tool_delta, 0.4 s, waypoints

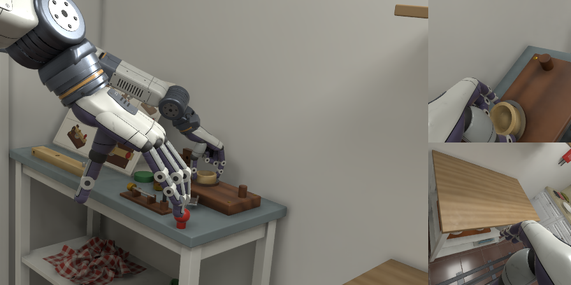R -81 248 680, 0 100 0, 100 0 1, 96, tips 15 -12 123, 21 106 124, 4 106 125, -13 107 122, -28 104 102. L 22 474 1539, 0 100 0, -91 0 -41, 36, tips 15 -10 125, 14 -77 125, 6 -45 63, -10 -43 56, -22 -41 51. Base. Camera 1409, 2 24 97, 100 -8 0

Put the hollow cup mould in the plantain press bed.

R500500500 L500500497500500500504t500503500i500497500m500500500r500501500l501500500 B500500500
